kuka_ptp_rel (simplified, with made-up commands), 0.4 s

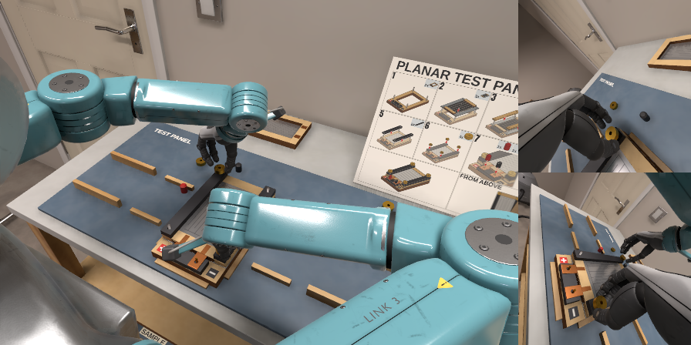R joints 106 40 -107 139 48 -63 73, 387 -69 69, 0 -1 -100, 80 60 -1, 16, tips 13 32 123, 24 64 125, 7 62 124. L joints 99 -5 -97 56 68 -112 134, 573 55 82, 0 0 -100, -22 -98 0, 31, tips 15 -24 124, 24 -70 126, 7 -70 126. Torso joints 267. Base. Camera 64 -313 614, 66 35 -67, 47 -88 0

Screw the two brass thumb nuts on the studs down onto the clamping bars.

R: PTP_REL {A1 -3.21, A2 -17.91, A3 4.31, A4 -4.58, A5 8.20, A6 -34.38, A7 45.88}
R: GRIP(1.2)
L: PTP_REL {A1 -2.18, A2 -4.57, A3 0.70, A4 -11.05, A5 0.46, A6 -1.33, A7 3.39}
L: GRIP(31.2)
